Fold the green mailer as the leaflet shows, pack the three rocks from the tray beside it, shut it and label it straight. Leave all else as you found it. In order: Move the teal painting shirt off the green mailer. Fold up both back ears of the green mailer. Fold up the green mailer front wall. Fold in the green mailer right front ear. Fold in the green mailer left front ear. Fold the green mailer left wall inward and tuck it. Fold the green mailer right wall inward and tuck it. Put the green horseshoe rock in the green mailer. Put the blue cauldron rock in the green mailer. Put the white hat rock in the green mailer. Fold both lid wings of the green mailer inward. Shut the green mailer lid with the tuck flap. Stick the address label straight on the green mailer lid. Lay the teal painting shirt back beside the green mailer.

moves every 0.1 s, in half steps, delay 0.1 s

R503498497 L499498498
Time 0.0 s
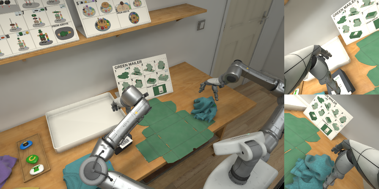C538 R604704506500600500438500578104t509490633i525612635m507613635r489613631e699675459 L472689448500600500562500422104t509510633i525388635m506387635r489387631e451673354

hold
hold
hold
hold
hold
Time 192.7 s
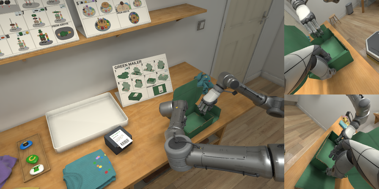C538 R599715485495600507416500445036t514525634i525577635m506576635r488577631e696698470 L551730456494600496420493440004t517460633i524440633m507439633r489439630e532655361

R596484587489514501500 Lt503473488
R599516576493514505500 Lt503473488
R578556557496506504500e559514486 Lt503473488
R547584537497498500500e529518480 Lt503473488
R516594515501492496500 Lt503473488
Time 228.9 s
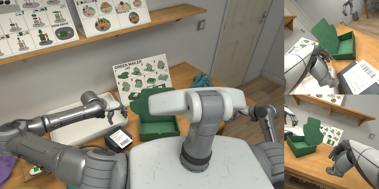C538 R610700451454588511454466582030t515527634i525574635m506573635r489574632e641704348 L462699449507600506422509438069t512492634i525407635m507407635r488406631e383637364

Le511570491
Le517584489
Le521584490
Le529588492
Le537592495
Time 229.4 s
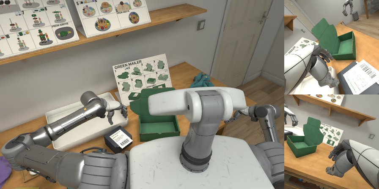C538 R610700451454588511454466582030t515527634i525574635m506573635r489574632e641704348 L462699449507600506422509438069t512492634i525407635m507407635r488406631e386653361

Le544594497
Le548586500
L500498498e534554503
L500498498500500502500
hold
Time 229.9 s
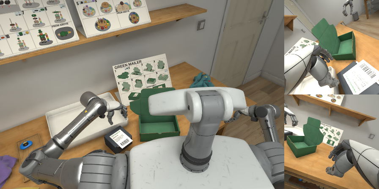C538 R610700451454588511454466582030t515527634i525574635m506573635r489574632e641704348 L462699449507600506422509438069t512492634i525407635m507407635r488406631e395674359

hold
L452504478500492502500
L401508456498482502500
L376510444498478502500
L376510444500478502500
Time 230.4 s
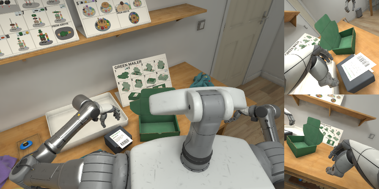C538 R610700451454588511454466582030t515527634i525574635m506573635r489574632e641704348 L449701443506600505428508431069t512492634i525407635m507407635r488406631e390672351

L378512449498478504500e467474405
L379512451498476504500e473472410
L382512449498476504500e476466414
L380512447498478504500e482466418
L378510449498478504500
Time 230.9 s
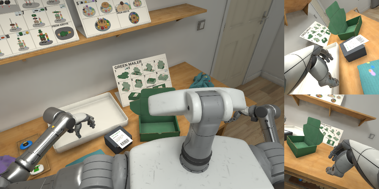C538 R610700451454588511454466582030t515527634i525574635m506573635r489574632e641704348 L420704431503600505442506419069t512492634i525407635m507407635r488406631e381664325

L378512449498478504500
L380512449498478504500
L380510449498476504500
L380510449498476504500
L380512447496478504500
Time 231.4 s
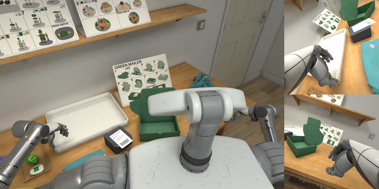C538 R610700451454588511454466582030t515527634i525574635m506573635r489574632e641704348 L385707417500600504461504408069t512492634i525407635m507406635r488406631e379656306

L380512449496478506500
L380512449498478506500
L380512449498476504500
L387520455498478504500
L419548484498482504500
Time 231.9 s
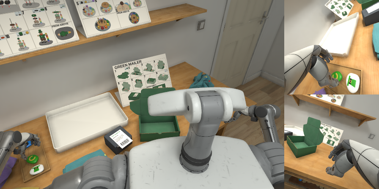C538 R610700450454588511454466582030t515527634i525574635m506573635r489574632e641704348 L352710403497600502481501402069t512492634i525407635m507407635r488406631e380653298

L455572513500488504500
L483556517
L497520508500498502500
L504500500500498502500
hold
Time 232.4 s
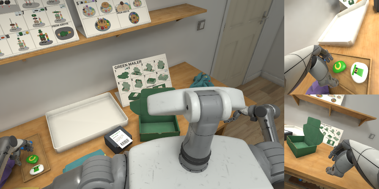C538 R610700451455588511454466582030t515527634i525574635m506573635r489574632e641704348 L343722404496600501488500401069t512492634i525407635m506406635r488406631e381659303

hold
hold
L502498500
L504496500
L504496500
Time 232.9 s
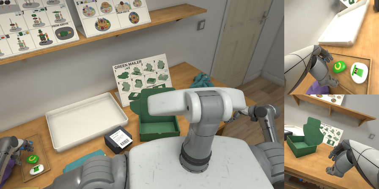C538 R610700451455588511454466582030t515527634i525574635m506573635r489574632e641704348 L343722404495600501489500401069t512492634i525407635m506407635r488406631e381659303

hold
hold
R502500498 L505520516500524500500t500499500i500502500m500502500r500502500
R502502500 L510540531500544500500t500500499i500501500m500500501r500504500
L510544531500540500500t500492500i500505500m500502500
L505540518500522500500t500499500i500502500r500501500
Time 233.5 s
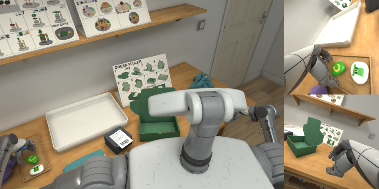C538 R610700450455588511454466582030t515527634i525574635m506573635r489574632e641704348 L344726408495600501473500404067t512491634i525408635m506407635r488408631e381662310

L504532504500510500500t500499500i500501500m500501499r500501500
L504522498t500501500i500500501m500502500
L502510496t500499500i500501500
Li500501500
hold
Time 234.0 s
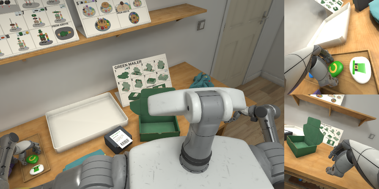C538 R610700451455588511454466582030t515527634i525574635m506573635r489574632e641704348 L345733410495600502463500407062t512489634i525410636m506410635r489410631e382666316

hold
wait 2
Lt500497500i500504500m500503500r500503500
Lt501495500i500505500m500505500r500505500
Lm500505500r500505500
Lt500501500i500505500m500505500r500505500
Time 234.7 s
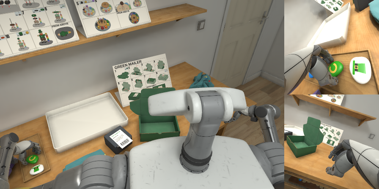C538 R610700451454588511454466582030t515527634i525574635m506573635r489574632e641704348 L345734410496600502463500407058t513486634i525411635m506413635r489413631e382666316

Lt500502500i500505500m500505500r500505500
Lm500505500r500505500
Li500505500m500505500r500505500
Lm500505500r500505500
Li500505500m501500500r500505500
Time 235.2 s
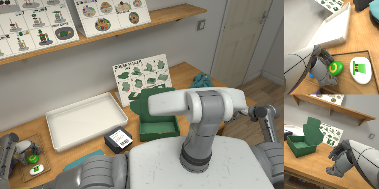C538 R610700451454588511454466582030t515527634i525574635m506573635r489574632e641704348 L345734411496600502463501407054t513486634i525412635m506420635r489421631e382666316

Li500505500m500499500r500505500
Lm500498500r500505500
Li500505500r500505500
Li500505500r500505500
Li500505500r500505500
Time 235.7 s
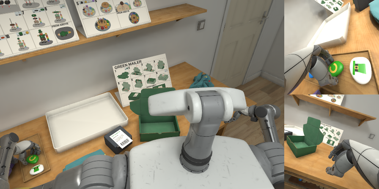C538 R610700451454588511454466582030t515527634i525574635m506573635r489574632e641704348 L345733411496600502463501407053t512487634i525414636m507420636r489429632e382666316

Li500505500r500505500
Li500506500r500506500
Lr500506500
Li500506500r500506500
Li500506500r500506500
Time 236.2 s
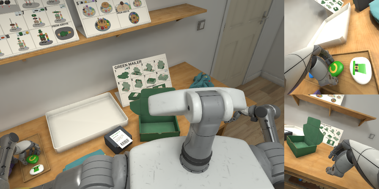C538 R610700451454588511454466582030t515527634i525574635m506573635r489574632e641704348 L345733411496600502463501407052t512487634i525416636m507420636r489436632e382666316

Li500507500r500506499
Li500507500r500505499
Li499508499
Li499509499
Lr500501500
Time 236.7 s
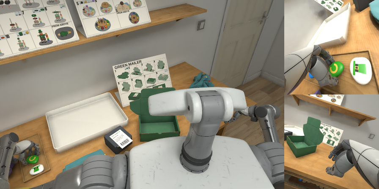C538 R610700451454588511454466582030t515527634i525574635m506573635r489574632e641704348 L345733411496600502463501407051t512488634i525421636m507420636r489443632e382666316

Lt501490499i500504499m500502499r500485500
Lt502482498i499507498m500504499
Lt502477497i499511497m500505499
Lt501481497i499513497
Lt501481497m500505499r500502499
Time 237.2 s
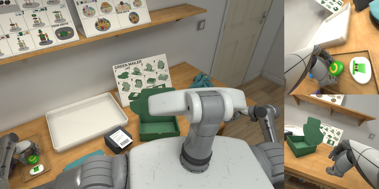C538 R610700451454588511454466582030t515527634i525574635m506573635r489574632e641704348 L345733410496600502463500407046t513484634i525422636m507423635r488429632e382666316

Lt501481497r500503499
Lt501481497
Lt501481497
Lt501481497
Lt501481497
R502500498 Lt501481497
Lt501481497
Lt501481497
Lt500481498
Lt500481498
L500496498t500481497
L502486498t500481497
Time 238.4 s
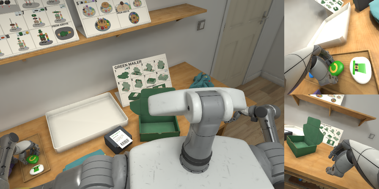C538 R610700451454588511454466582030t515527634i525574635m506573635r489574632e641704348 L345733410496600502463500407045t513484634i526422636m507423635r489431631e382666316

L502450498t500481497i498515497
L504400498t500481497
L528382506t500481497
L567404521502498498500t500481497
L602440536t500481497
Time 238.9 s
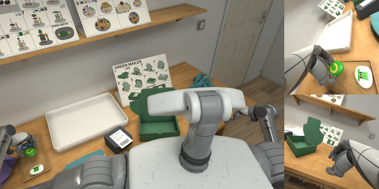C538 R610700451455588511454466582030t515527634i525574635m506573635r489574632e641704348 L348715412495600502463500407045t513484634i525422636m507423635r488431631e379658312

L621472543502498496500t500481497
L629490546t500481497
L633498546502500496500t500481497
L633496544504500496500t500481497
L633496544504498496500t500481497
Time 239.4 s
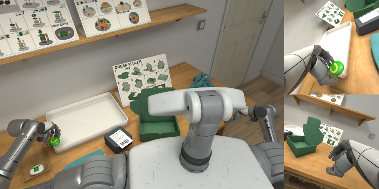C538 R610700451455588511454466582030t515527634i525574635m506573635r489574632e641704348 L380710424497600503465502407045t513484634i525422636m507423635r489431631e379658312

L631494546504498496500t500481497
L631494546504500496500t500481497
L631496546504500496500t500481497e531564563
L631496544502500496500t500481497e539568569
L631496544502500496500t500481497
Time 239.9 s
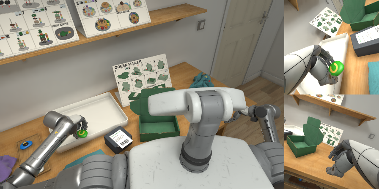C538 R610700451455588511454466582030t515527634i525574635m506573635r489574632e641704348 L415710436499600505466505406045t513484634i525422636m507423635r489431631e384670324

L631496544504498496500t500481497
L629496546504498496500t499481497
L631494544t499481497
L631496540502500498500t499481497
R500498498 L634498532t499481497
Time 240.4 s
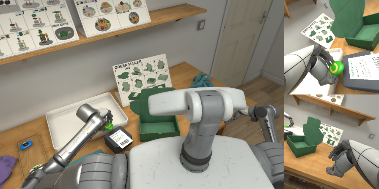C538 R610700451455588511454466582030t515527634i525574635m506573635r489574632e641704348 L449709448501600507467507406045t513484634i525422636m507423635r489431631e398685345

L635498524502500498500t499481497
L635498514502500500500t499481497
L638498510t499481497
L638498508502500502500t499481497
L638500508502500502500t499481497
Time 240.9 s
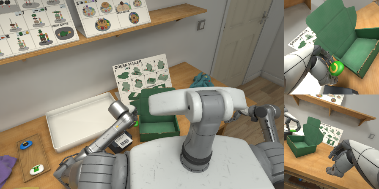C538 R610700451455588511454466582030t515527634i525574635m506573635r489574632e641704348 L485709454501600508468508406045t513484634i525422636m507423635r489431631e419696365

L638500508502500502500t499481497
L636498508502500502500t499481497
L636498508t499481497
L632508510502500502500t499481497
L625526514500500502500t499481497e580476552
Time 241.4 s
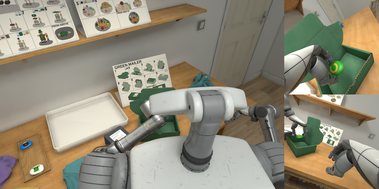C538 R610700451454588511454466582030t515527634i525574635m506573635r489574632e641704348 L521710457499600509468508406045t513484634i525422636m507423635r489431631e447699380

L595552517494500504500t499481497e538458557
L545582519490502503500t499481497e513472535
L507592517490500501500t499481497e506498504
L493580508494500500500t499481497
L494552500t498481497
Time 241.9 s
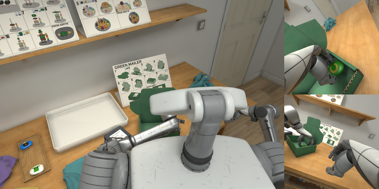C538 R610701451454588511454466582030t515527634i525574635m506573635r489574632e641704348 L538728462494600502468500405045t513484634i525422636m507423635r489431631e459694389

L494524498t498481497
L496504498t498481497i499514497
Lt498481497
Lt498481497
Lt498481497
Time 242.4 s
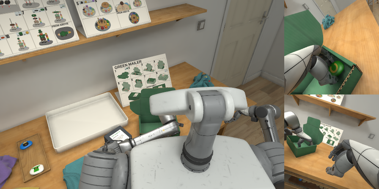C538 R610700451454588511454466582030t515527634i525574635m506573635r489574632e641704348 L538733462495600502468500405045t513484634i526422636m507423635r489431631e459696387

Lt498481497
L494498498t498481497
Lt498481497
Lt498481497
Lt498481497
Lt498481497
L498498496t498484498i498512498m500504499
R496496498 L498500496t499493499i499505499m500502499
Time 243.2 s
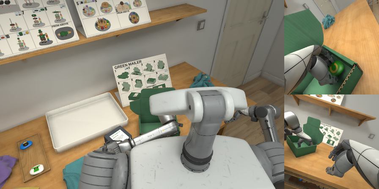C538 R610700451454588511454466582030t515527634i525574635m506573635r489574632e641704348 L537733462495600502468500405045t513484634i526422636m507423635r488431631e459696387

L498504498t500501500i500500499m500499500
R496496498 L498506498i500499500r500499500
L498506498m500499500r500498500
Lt500501500i500499500m500499500
L498496498t500502500i500498500m500497500r500497500
